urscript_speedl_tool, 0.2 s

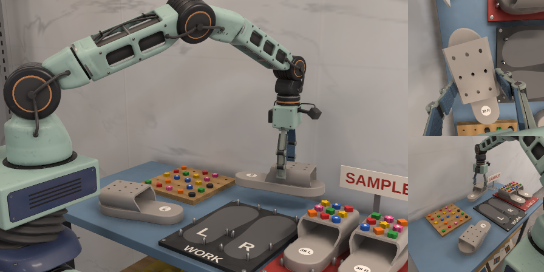R 228 415 1239, 0 100 -1, -43 -1 -90, 81. Base. Camera 536, 0 25 97, 100 1 0

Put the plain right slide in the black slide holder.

speedl(in_tool([0.004, 0.099, -0.057, -0.01, -0.03, -0.68]), a=5)
rq_move(107)
set_base([0.000, 0.000, 0.00])
